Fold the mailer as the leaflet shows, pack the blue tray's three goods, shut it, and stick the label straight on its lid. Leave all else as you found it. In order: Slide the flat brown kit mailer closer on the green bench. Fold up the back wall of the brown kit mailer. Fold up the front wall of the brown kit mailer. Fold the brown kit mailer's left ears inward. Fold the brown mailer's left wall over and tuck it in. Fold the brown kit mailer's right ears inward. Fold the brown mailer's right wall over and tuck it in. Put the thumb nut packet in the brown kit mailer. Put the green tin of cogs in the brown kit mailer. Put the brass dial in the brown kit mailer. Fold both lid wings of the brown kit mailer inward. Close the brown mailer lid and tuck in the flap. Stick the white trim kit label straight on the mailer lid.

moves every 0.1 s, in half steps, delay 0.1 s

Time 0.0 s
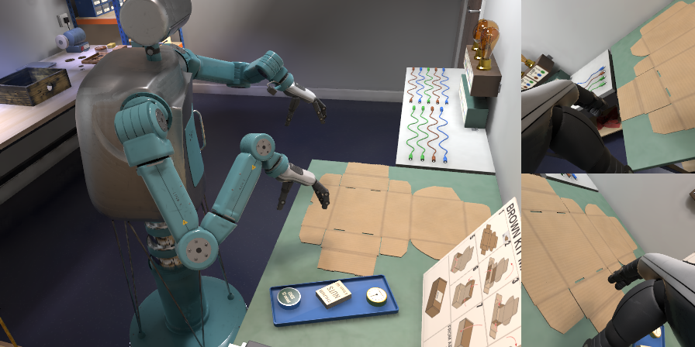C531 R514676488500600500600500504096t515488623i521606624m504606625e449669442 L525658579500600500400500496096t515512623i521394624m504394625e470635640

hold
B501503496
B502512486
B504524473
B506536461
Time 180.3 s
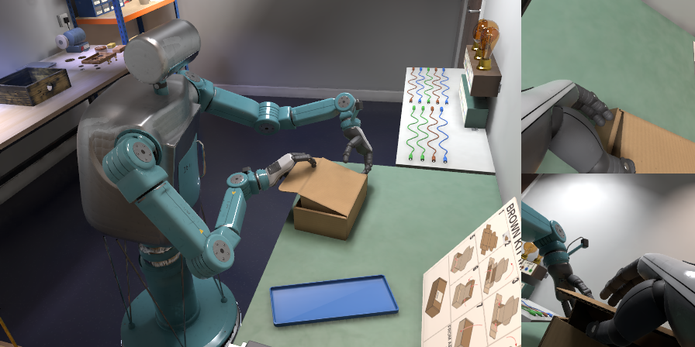C531 R522680539581546536552415491034t515522625i521571625m504572625e454686453 L561684545458538418428431505059t515491624i520417626m504416625e494664603

R496500511500494500500 L495502517500496500500i501499500 B502505490
R496500513500494500500 L493500520500496500500 B502506487
R495500515500494500500e508496500 L490500524500494500500 B502507485
R493502516500492500500 L489500528500492500500i500499500 B502508483
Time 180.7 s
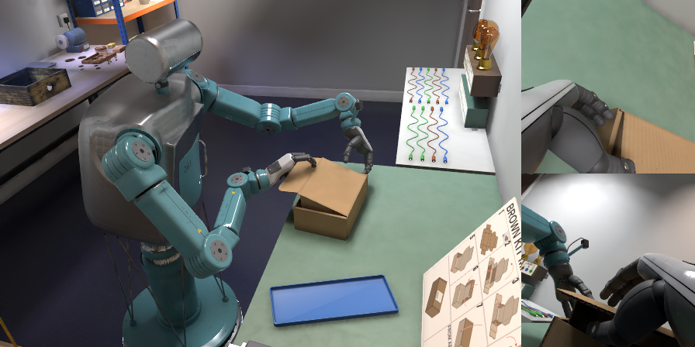C531 R523680540581546537552415491033t515523624i521571625m504571626e453686453 L561684545458539418428431505060t515490624i521416626m504416625e495667606

R493500518500492500500 L489502528500492502500 B502509481
R493500518500492502500 L489500530500492500500 B502509479
R492500520500490502500m499499499 L488500533500490500500 B502510478
R491502518500490500500t500499500 L488500533500490500500 B503510478
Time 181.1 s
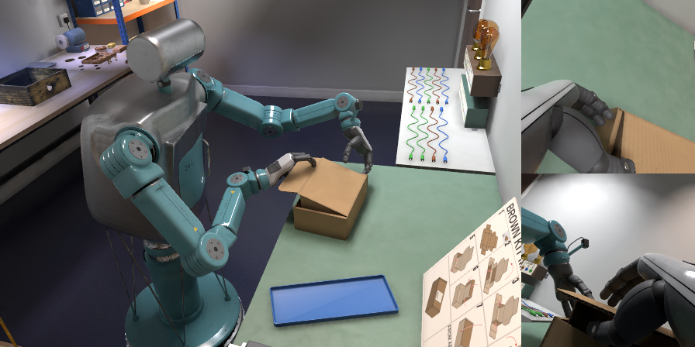C531 R522680540581546537552415491033t515523624i521571625m504571626e450685454 L561684545458539418428431504060t515490624i521416626m504416625e497671610

R492502520500490500500 L488500533498492500500 B503510478
R491502518500490500500 L488500533498492500500 B502510479
R491500518500492500500 L487502531500492500500 B502510479
R493500518500492500500m500499500 L487500531500492500500 B502509480
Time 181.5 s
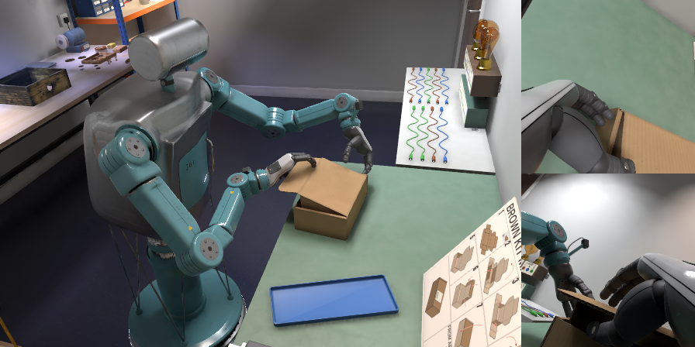C531 R522680540581546537552415491034t515522624i521571625m503571625e447685455 L561684546458538418428431505060t515490624i521416626m504416625e499673612

R493500516500492500500 L489500527500492502500 B502508482
R494502513500492500500m501499500 L490500524500492502500 B502508484
R494502511500494500500 L492502522500494500500 B502507486
R496500509500496502500e506494499 L495500517500496500500e490502522 B502505489
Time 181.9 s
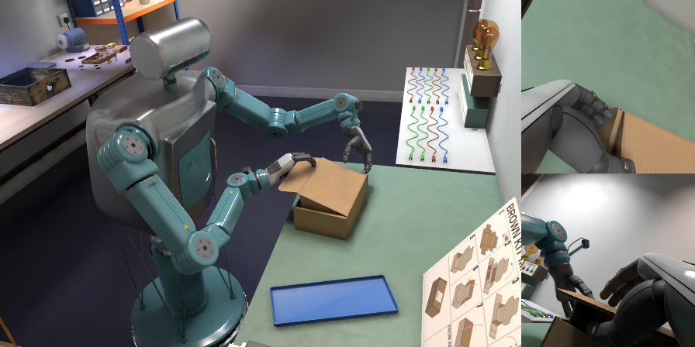C531 R523680540581546537552415491034t515522624i521571625m504571625e444685456 L561684545458538418428430504060t515490624i521416626m504416625e501675615

R498500509500496502500 L496500511500498500500 B501504492
L498500509500498500500 B500503494
R499502504 L497500507
hold
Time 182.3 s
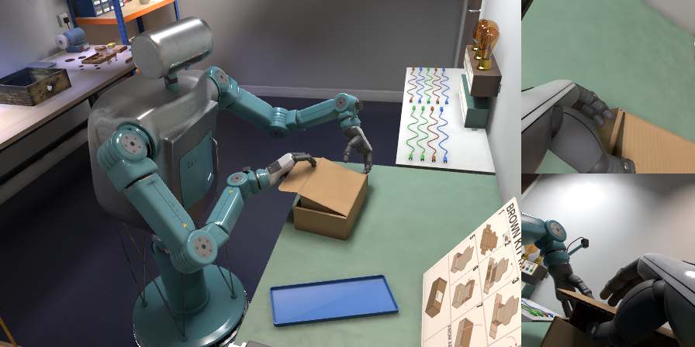C531 R523680540581546537552415491034t515522624i521571625m504571625e444684456 L561684546458538418428431504060t515490624i521416626m504416625e502676618

Rm500499500
hold
hold
R496488501495504487500 L513498506500502500500
R494476501491510473500 L526498507500506502500
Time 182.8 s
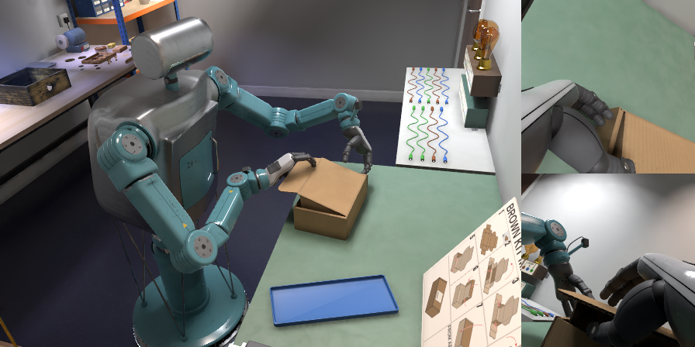C531 R522679540581545536552415491034t515522624i521571625m504572625e444684456 L561684546458538418428431504060t515490624i521416626m504416625e502676618

R494470503490512469500m499499500 L540500497501518504500
R494470501492512469500 L549502481499530506500
R496468499492512467500e509500515 L545502471499532506500
R498466500490512467500m500499500e514496512 L530500466501526506500
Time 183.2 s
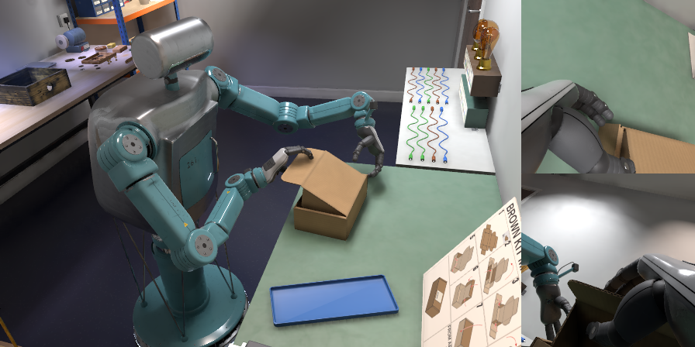C531 R521673540592528526530405494034t515522624i521571625m503571625e443686460 L569684544444536425432428516060t515490624i521416626m504416625e510668611

R502462500490512467500e516494511 L505500460503514504500
R504462497490512467500m501500500e516492511 L482500457503502504500
R505460495490512467500e520490508 L475502464501496506500
R509458494490512469500e522486508 L479500475499496506500
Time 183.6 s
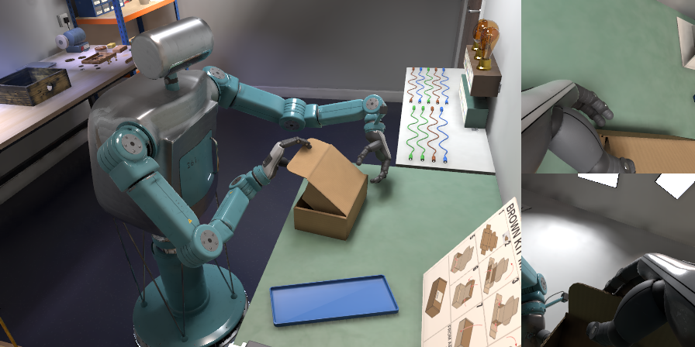C531 R522664539598506516506400500034t515522624i521572625m504571625e446685462 L568684536437535431437426521060t515490624i521416626m504416625e516661600

R513458493492510469500 L487502486
R513460493493510471500 L495500495500498502500
R507476495495508483500
hold
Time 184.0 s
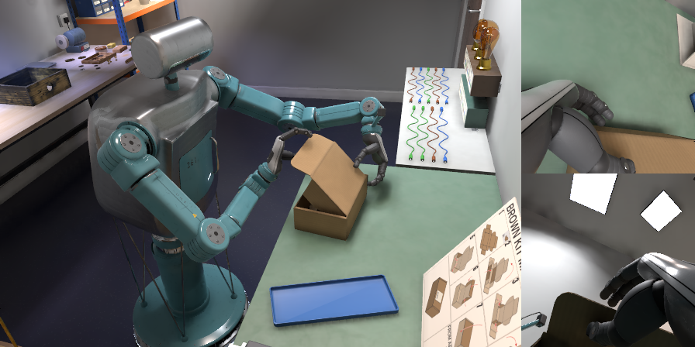C531 R524654537599486509485401507034t515522624i521572625m504571625e451682464 L566684534437533430438424520060t515490624i521416626m504416625e515663600

R500498500500500498500
hold
hold
R500514500t500504500i500495500m500495500 L496500503500500502500
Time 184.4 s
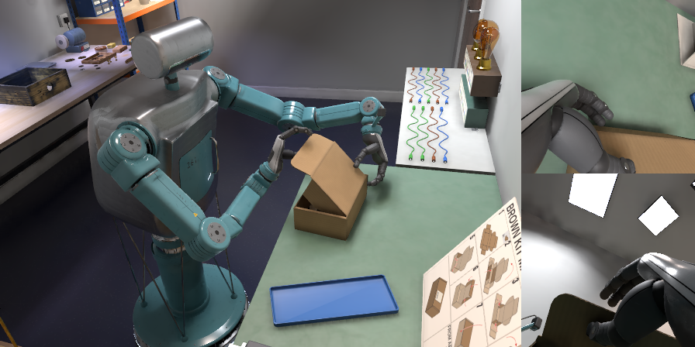C531 R524654537598484508484402508034t515522624i521572625m504571625e452681464 L566684534437533430438424520060t515490624i521416626m504416625e515663600

R500524498 L494500503
R504522497t500504500i500494500m500495500
R507510497t500504500i500494500m500495500 L498500500
Ri500494500m500495500
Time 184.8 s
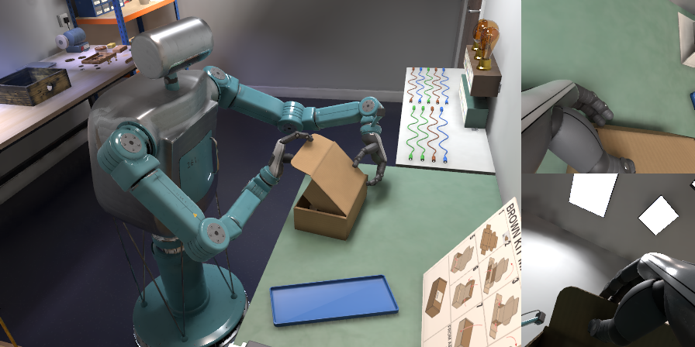C531 R525658537598484509484402507024t515526624i521566626m504566626e451682465 L566684534437532430439423520060t515490624i521416626m504416625e515664601

Rt500503500i500494500m500494500
Rt500504500i500494500m500494500
Ri500494500m500494500
Rt500504500i500494499m500494499
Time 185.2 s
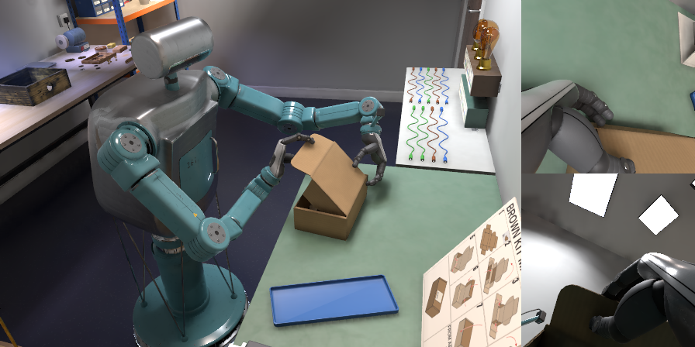C531 R525658537598485509484402507013t516530624i521558626m504558626e451682465 L565684534437532430439423520060t515490624i521416626m504416625e515664601

Rt500504500i500493499m500494499
Rt499504500i500495500m500495500
Rt499504500i500498500
Rt500507498i500495498m500499499
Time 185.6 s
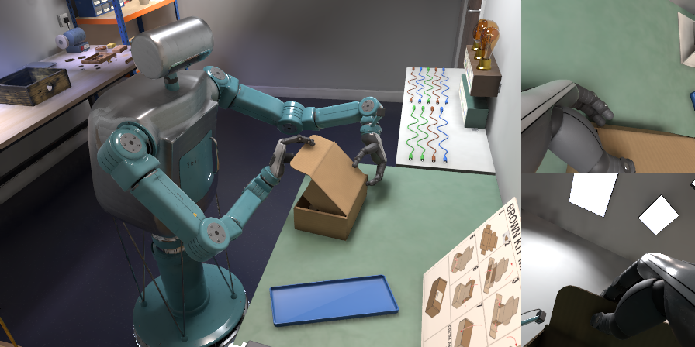C531 R525658537598485509484402507004t515533625i521553626m504551625e451682465 L565684534437532430439423520060t515490624i521416626m504416625e515664601

Rt503523491i499485492m500495496
Rt505535482i498477487m500491494
R500502500t505537479i497475485m501490494
R498510500t504536480i496474486m501490495
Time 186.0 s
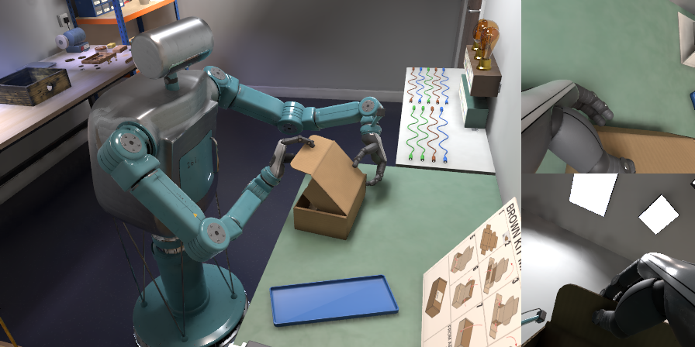C531 R525658537598485509484402507000t516538623i522551625m504549623e451682465 L565684534437532430439423520060t515490624i521416626m504416625e515664601

R498518500i497473485m500489494
R498522500
R500524500
R502524500
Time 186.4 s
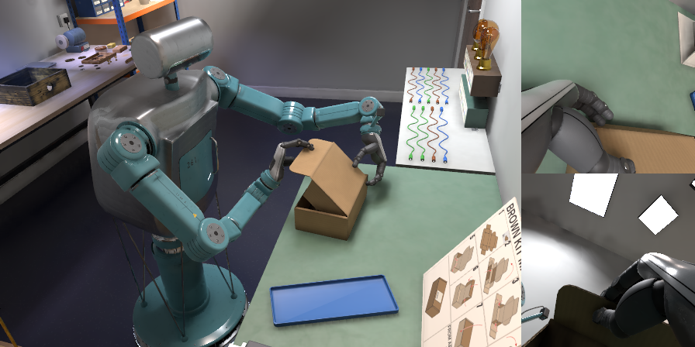C531 R525661537598484509484402507000t516538623i521550625m505549624e451683465 L565683534437532430439423520060t515490624i521416626m504415625e515664601

R506524499498500500500
R509526496 L500502500500500502500
R511526496500500500500i497476486
R515524493500502500500 Lm499502500
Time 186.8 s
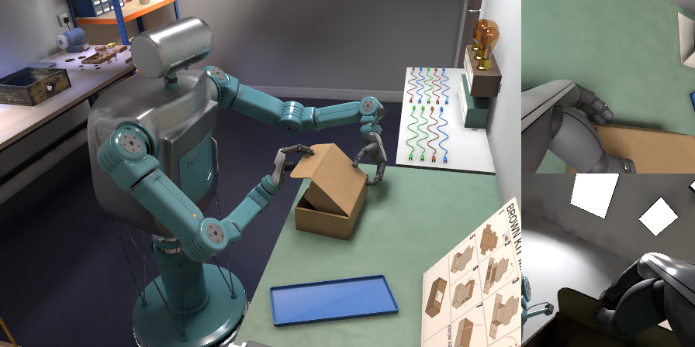C531 R525666537598484509483402508000t515538623i521549624m505550624e450684466 L566683534437532430439423520061t515490624i521416626m505414625e515664601

R515522493
R513516493
R511512496500500502500 Lm498504500
Rt507537480i497478487m500486493 Lm498505500
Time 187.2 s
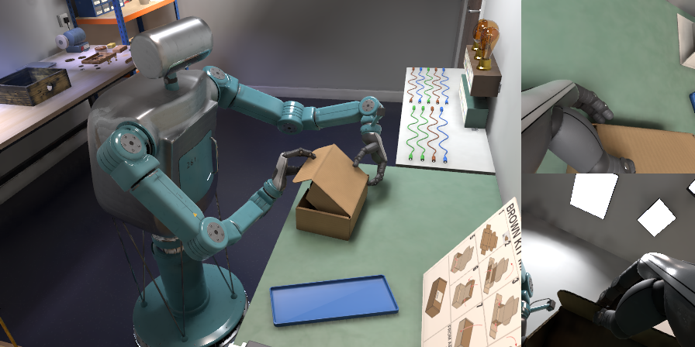C531 R526668536598482509482402508000t514537623i521548624m505551624e450684468 L566683534437532429438424520062t515490624i521416626m505412625e515664600

Lm498506500
Lm497507500
hold
R511508496 L496504501m497508500
R517510493
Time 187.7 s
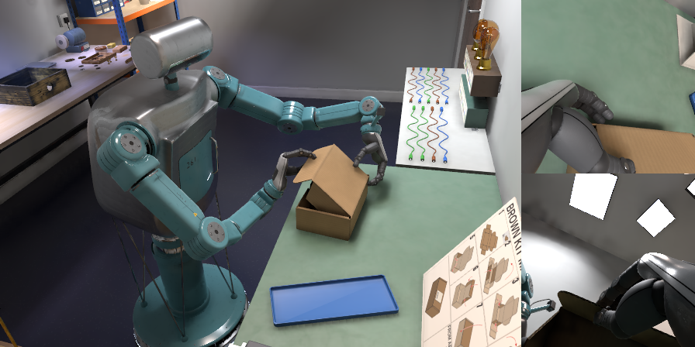C531 R526668536598482509481402508000t514537623i521548624m504551624e450684468 L566683534437533429438424520061t515490624i521416626m504413626e515664600

R521514490 Lm498509499
R522516490 Lm498510499
R521516492t509537479m502484491 Lm498511499
Rt507537479i497477486m501486492 Lm497513499
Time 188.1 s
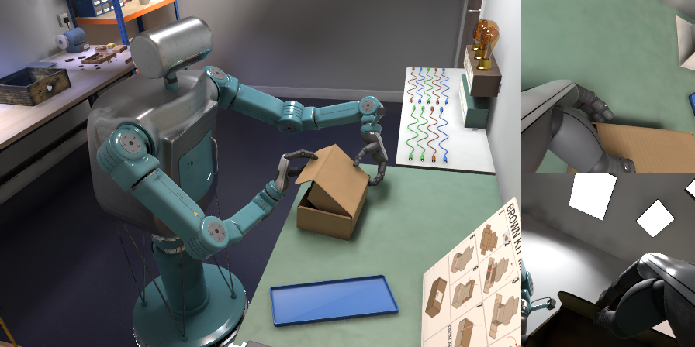C531 R528669535598481509480402508000t514537623i521548624m504552625e451683468 L566683534438533429438424520062t515490624i521416626m505411626e515664600

hold
Lm497515498
hold
Lm498516498
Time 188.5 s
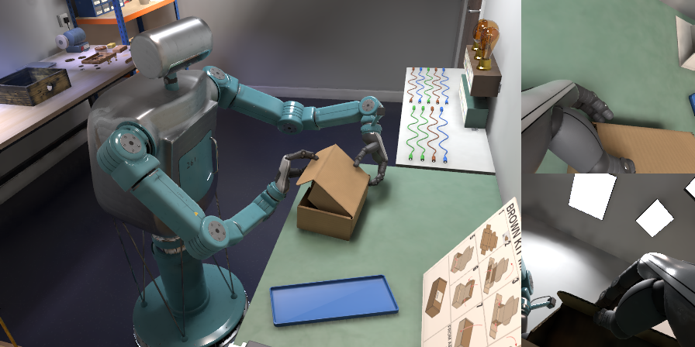C531 R528669535598481509480402508000t514538623i521548624m508552624e451683468 L566683534438533429438425520062t515490624i521416626m504412626e515664600

hold
Rt506533483i497479488m497486493 Lm498516498
R512510498500500508500t502516494i499490495m498493497 L494504503501498504500m498517497
R508510500500496510500t501500500i500501500m501499500 L495504505501496504500
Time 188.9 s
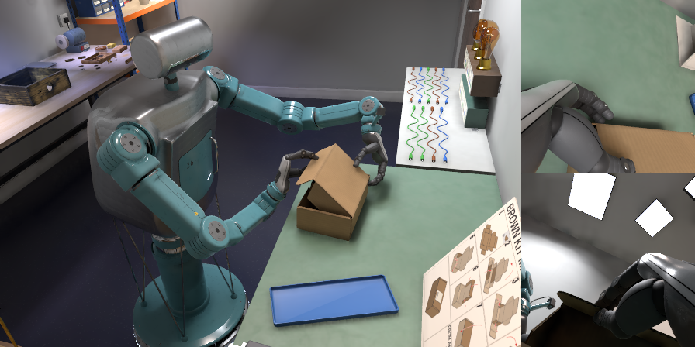C531 R528669535598480509480402507000t514538623i521549624m507553625e451683468 L566683534438533429438424520061t515490624i521416626m504413626e515664601

R507512503500496510500t501499500m503500499 L493504505503496504500m498517497
R505510505502498510500t500499500i499501500m501500499 L494500503
R501508506502500512500t500499499i499501499m500499498
R499508506505500513500t500497500i500504500m500500499
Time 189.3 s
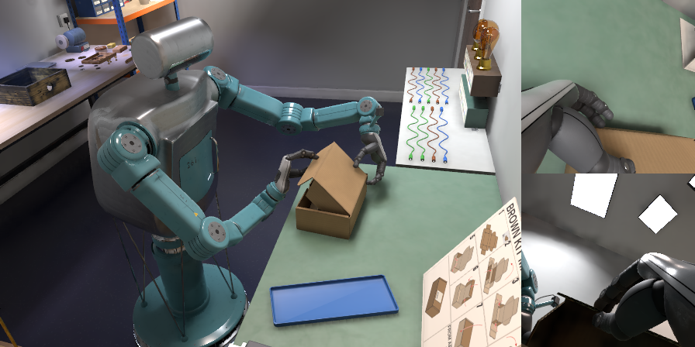C531 R528671536598484512483402506005t514535624i522552625m509558626e451684468 L566684535440533428437424518058t515490624i521416626m503419625e514665602

R497508507505500517500t501491500i500514500m500507499 Lm500509498
R498506509508500521500t501484500i500522500m498514499 L496500501m500507499
R497506507511500526500t501490501i500521500m495514499 Lm500505499
R498504502512500530500t500496501i499508501m495509499e487510498 L496500501m500503500
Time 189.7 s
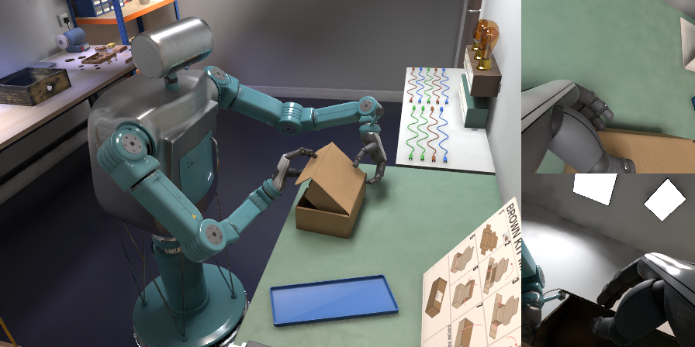C531 R527672538599495511495400502025t515526624i522565625m509568625e448686468 L566684534439533428437424518057t515490624i521416626m503422624e514665602

R498504500512500532500i500499500m496503499 L496500501500502500500m500502500
R500504500514500532500i500496500m496499499 L496502501500502498500m501500500
R500506500514500530500t500501500m497496500 L496502501500502498500m501499500
R500508498514500530500m498495501 L498502500500502498500m501498501
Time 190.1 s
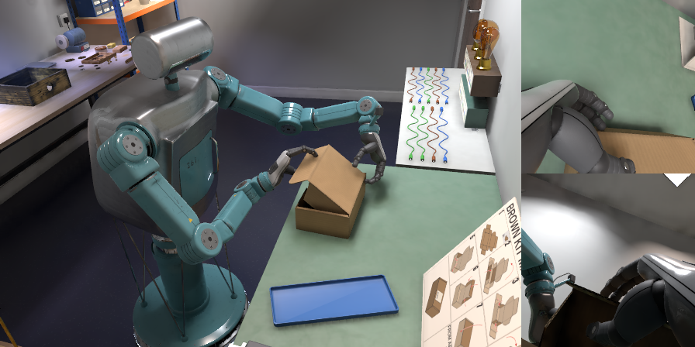C531 R526673538598516512517402493039t515521625i521573625m503578624e445688468 L566683535439533428437425518056t515490624i521416626m503422624e514666602

R502508498512500530500i500498501m499495501 L498500500499502496500m500497501
R504508499511500528500i500499501m500495501e497504505 L498500500499502496500m500497501
R508506499511500524500m501496501 L498502500501502496500m500498500
R513510495510500521500 L498504500501502496500m500499500
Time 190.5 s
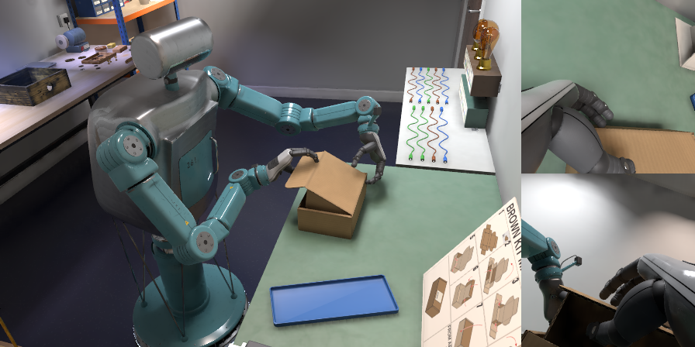C531 R526675538592536514538409483034t515522625i521571626m502571624e442690469 L565683535439535429435427520059t515490624i521416626m505417625e513666603

R513510495507500517500m501499502 L496504501499504496500m499500500
R511512496505500513500m500501502 L496504499500504498500
Rm500502502 Lm498503500
R512508498m501504503 Lm498504500
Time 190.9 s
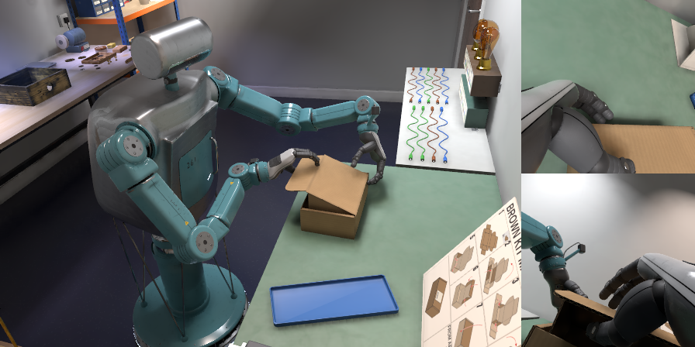C531 R526677538588544516547414479032t515522625i521571626m503567624e442690470 L565683535439537430432429521061t515490624i521416626m506413625e513666603

Rm501506503 Lm497505500
Rt500501499
Rm501508504 Lm497506500
R506502501500500498500m500509504 Lm498507500
R499494504493498485500t500501500m500510504 L500506498m498507500
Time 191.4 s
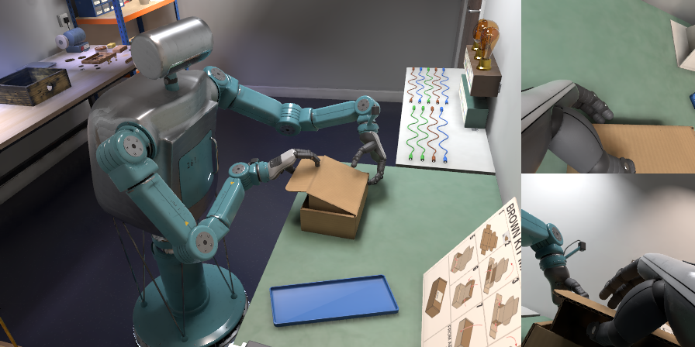C531 R527677538588545516547415479031t515522624i521571626m504567623e442690470 L565683535440537430432430521061t515491624i521416626m505413625e513666603

R494486509489496472500t500500501m500510504 L504506497m498508500
R494478509485496464500e512490490 L506502497500500502500
R492472510485496462500e517486491 L507498497500496500500
R494470509485496462500i500500499m500496498e519484492 L506492497500492500500m500501500
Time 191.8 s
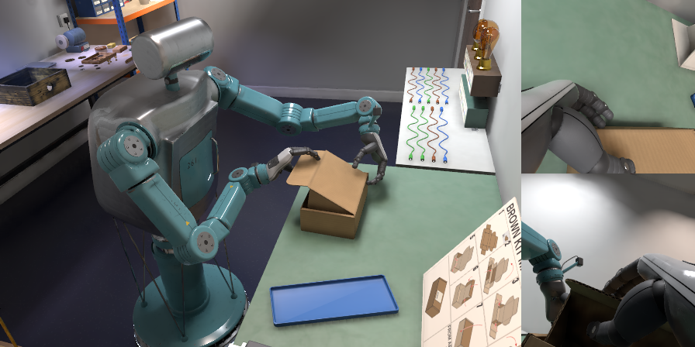C531 R526674539594530514532406486037t515522625i521571626m504577628e443690469 L566684534439537430433429521058t515491624i521416626m503419625e514666602

R498468511485496462500m500494497e524482496 L504490497501490504500m501497500
R504466509485498462500 L504494499501488514500m501496500
R508464511487498464500 L506498501500488520500m501496500
R512462510487496464500 L504500499501492514500
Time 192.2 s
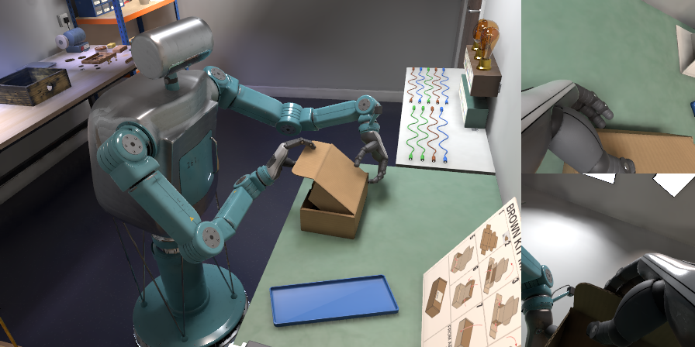C531 R525666541599505514505400498034t515522625i521571625m504572625e448686467 L567682534443535426434426516059t515491624i521416626m503418625e514666602

R512464510486496468500
R507480505492498481500 L500500500
hold
R500500500500500500500
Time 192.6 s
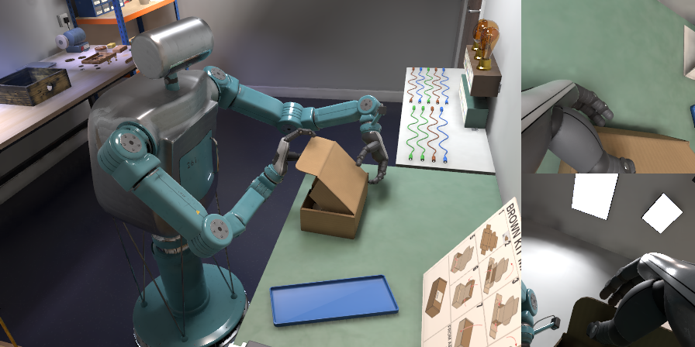C531 R527658543597485517484402506034t515522625i521571625m504572625e453681468 L568682533443531424439422514060t515491624i521416626m504416625e514665601

R500498500
hold
hold
hold
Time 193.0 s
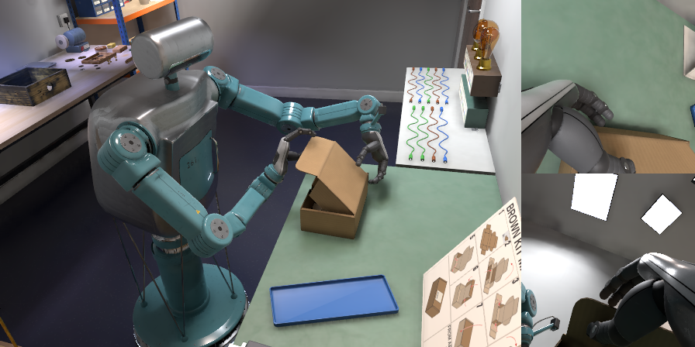C531 R527658543597485517484402506034t515522625i521571625m504572625e453681468 L568682534443532424438422514060t515491624i521416626m504416625e514665601

hold
R500502498
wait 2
R496504501t500502499 L494500501501498504500
R492506501t500506499i500496500m500496500 L491500504501496506500
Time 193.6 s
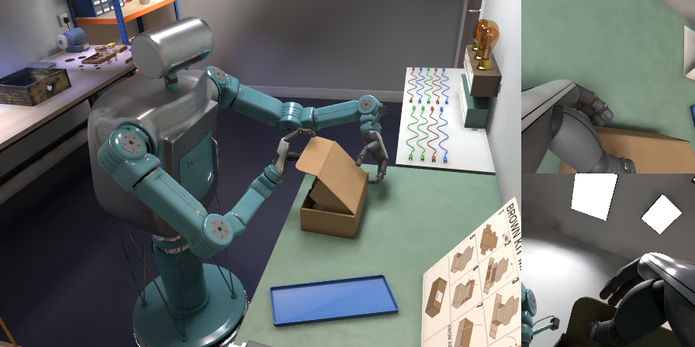C531 R527658543597485517484402506034t515522625i521571625m504572625e453681467 L568682534443531424439422514060t515491624i521416626m504416625e514665601

R496506501t500505500 L493500503
R502504500i500496500m500496500
Rt500503500i500496500m500495500
Rt500504500i500496500
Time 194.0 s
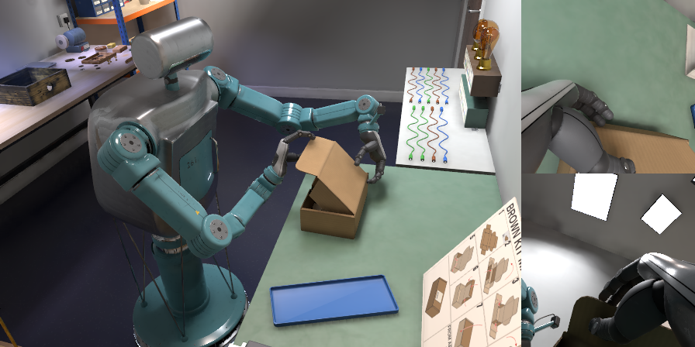C531 R527659543597485517484402506024t515528624i521567625m504567625e453682468 L567682534444531423440421512060t515491624i521416626m504416625e513666602

Rt500504500i500496500m500495500
Rt500504500i500496500m500495500
Rt500504500i500496500m500495500
Rt500504500i500496500m500495500
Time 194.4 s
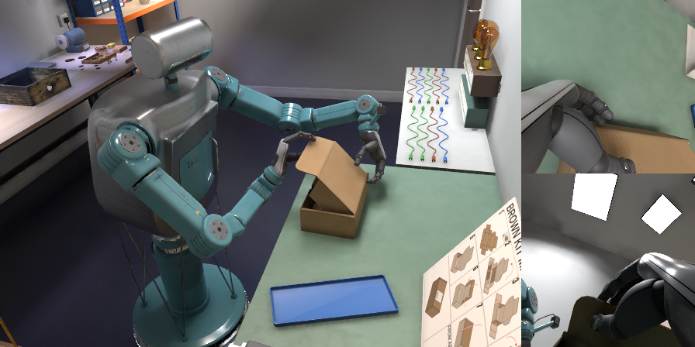C531 R527659543597485517484402506014t515532624i521561625m504561625e453682468 L567682534444531423440421512060t515491624i521416626m504416625e513666602

Rt500504500i500496500m500495500
Rt500504500i500496500m500495500
Rt500504500i500495500m500495500
Rt500505500i500495500m500495500
